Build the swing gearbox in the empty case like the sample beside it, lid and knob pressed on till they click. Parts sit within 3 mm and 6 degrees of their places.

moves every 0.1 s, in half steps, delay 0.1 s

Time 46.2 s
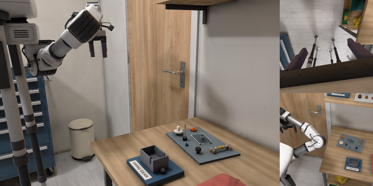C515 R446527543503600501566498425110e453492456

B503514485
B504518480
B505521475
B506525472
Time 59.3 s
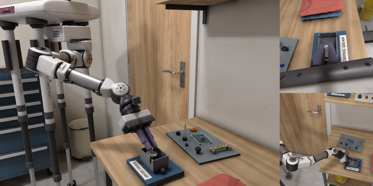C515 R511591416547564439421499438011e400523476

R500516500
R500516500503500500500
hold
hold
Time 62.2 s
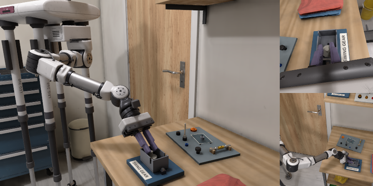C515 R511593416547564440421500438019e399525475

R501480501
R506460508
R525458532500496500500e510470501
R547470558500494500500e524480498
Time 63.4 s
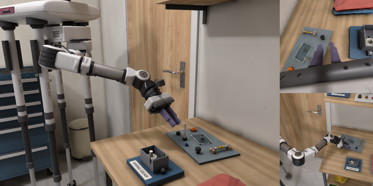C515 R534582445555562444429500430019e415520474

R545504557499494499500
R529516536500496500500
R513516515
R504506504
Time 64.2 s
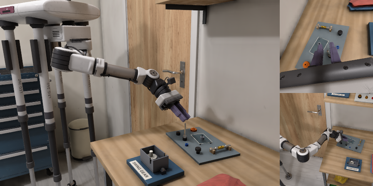C515 R546583460558562447433500426019e425522474

R500540500
R500540500
R500528500
R500516500
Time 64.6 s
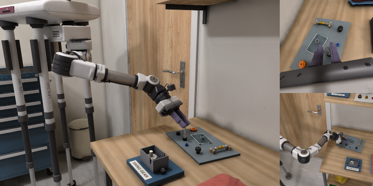C515 R546591460558562447433500426019e426527474

hold
hold
hold
R500500500500498500481
hold
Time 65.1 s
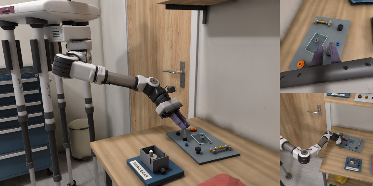C515 R546592460558562447433500426019e426529474

R500500500500500500500
hold
hold
hold
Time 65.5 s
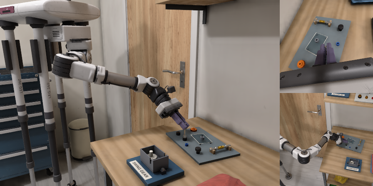C515 R546592460558562447433500426005e426529474

R500496500
R500488500e497486500
R499476501e501478501
R499464501e499470501
R500466500
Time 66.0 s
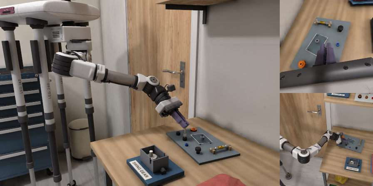C515 R546590460559562447433500426005e426527474

R501480499
R500496500
hold
hold
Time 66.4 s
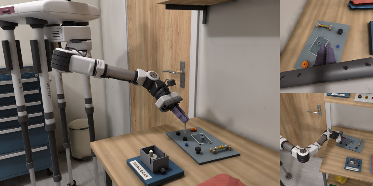C515 R546585460558562447433500426005e425523474

R487494479500502500500
R472488454500504500500
R455480428500508500500
R445478415500510500500e448480500
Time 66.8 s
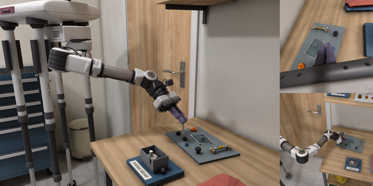C515 R543584454558562446432500427005e422523474

R439476407500510500500e448474503
R438476406499510499500e452476504
R439476404499510499500e456478506
R441474405500510500500
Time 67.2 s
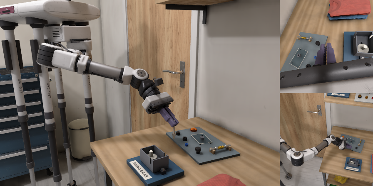C515 R531579435554561442427500432005e412519475

R441474405500510500500
R444476411500510500500
R456494431500508500500
R470508456500506500500e490500502
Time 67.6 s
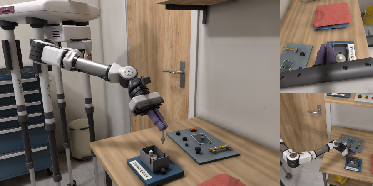C515 R519574417550562439422500437005e404515476

R487512479
hold
hold
hold
hold
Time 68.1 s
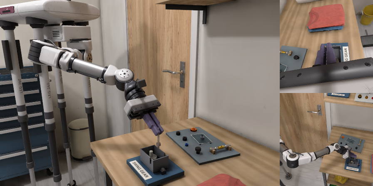C515 R516576413549562438421500439005e403515476

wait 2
R488510492
R480520484
R481532485
R493536493
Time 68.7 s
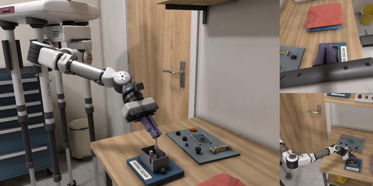C515 R514578411549562438421500438005e402517476

R500536500
R501532501
R499524501
R499520499
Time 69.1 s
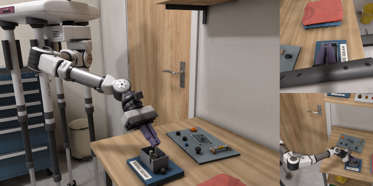C515 R514585411549562438421500439005e402522475

R500518500
R500516500e504508498
R500510500e503498500
Re503496500
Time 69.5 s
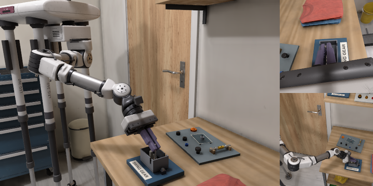C515 R514589411548562438421500439005e402525475

hold
hold
R500500500500500500510
R500500500500500500508
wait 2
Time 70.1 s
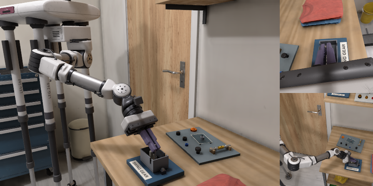C515 R514589411548561438421500439005e402524475

R500496500
R500478500
R503456506500498500508
R518450528500496500500
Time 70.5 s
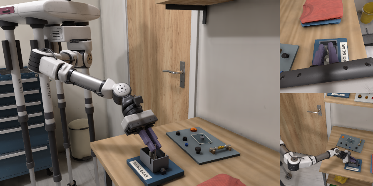C515 R514588411548562438421500439013e402523475

R536458556500492500500e513470501
R553478581501490501500e523478499
R561492593501488501500e530488498
R566502599501486501500e534500496
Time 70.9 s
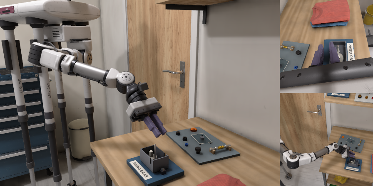C515 R520579420551562440424500435021e404517476

R565502597501486501500e537502496
R566502599501486501500e542502496
R564502599501486501500e547502497
R564504599501486501500e554504498
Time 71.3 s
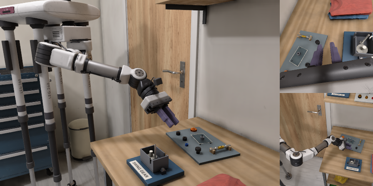C515 R533579440556563446431500428021e412517475

R564504599501486501500e558506500
R566502599500486500500e559506501
R565502597500486500500e562506504
R564510596501486501500e564512505
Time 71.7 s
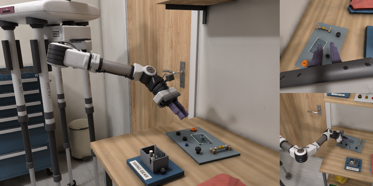C515 R546580460561563452438500422021e423518475

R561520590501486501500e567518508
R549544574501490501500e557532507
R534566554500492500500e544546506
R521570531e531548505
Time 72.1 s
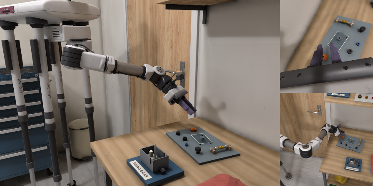C515 R558584479564564458445500416021e436522476

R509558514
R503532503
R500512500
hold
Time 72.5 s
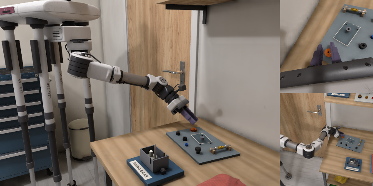C515 R560596483565564459447500415021e440530477

hold
R499510501
R497518503
R499526501
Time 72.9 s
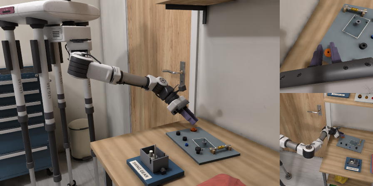C515 R560596483565564459447500415021e440531477

R499528499
R500522500
R500512500
R500504500
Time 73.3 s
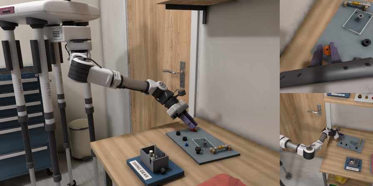C515 R560601483565564459447500415021e440535477

hold
hold
R500500500501500501487
hold
hold
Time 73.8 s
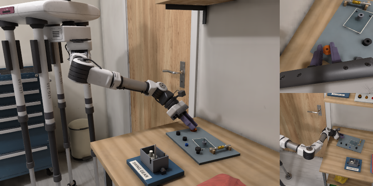C515 R560602483565564459447500415021e440535477

hold
hold
hold
hold
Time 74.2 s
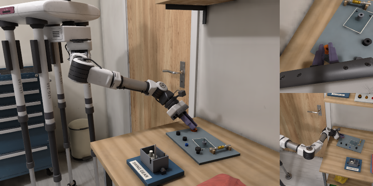C515 R560602483565565459447500415013e440535477

R500494500
R500484500
R500470500e499474499
R500462500
R500472500
